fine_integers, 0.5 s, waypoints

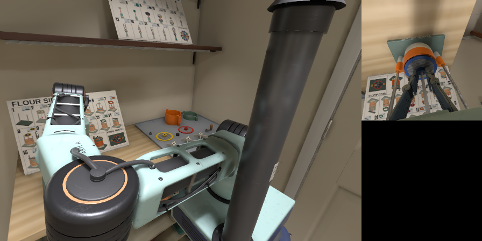R 484 349 121, 49 8 -87, -16 99 1, 23. Base. Camera -167 374 499, 70 -59 -40, -63 -78 6
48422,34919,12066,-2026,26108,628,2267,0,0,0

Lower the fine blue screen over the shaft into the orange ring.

48385,34904,10572,-2034,26246,614,43,-8,-12,0
